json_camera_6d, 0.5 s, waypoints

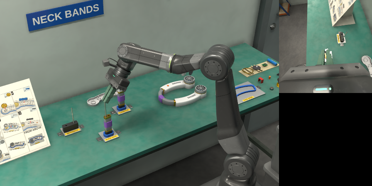R -138 26 1676, -49 84 22, -50 -48 72, 5. Base. Camera 1974, 0 -82 -57
{"arm": {"position": [-0.138, 0.026, 1.676], "rotation": [-0.714, -0.247, -0.656, -0.499, -0.477, 0.723], "gripper": 0.005}, "base": [0.000, 0.000, 0.000]}

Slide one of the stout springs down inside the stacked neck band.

{"arm": {"position": [-0.139, 0.070, 1.706], "rotation": [-0.711, -0.272, -0.649, -0.493, -0.466, 0.735], "gripper": 0.000}, "base": [0.000, 0.000, 0.000]}
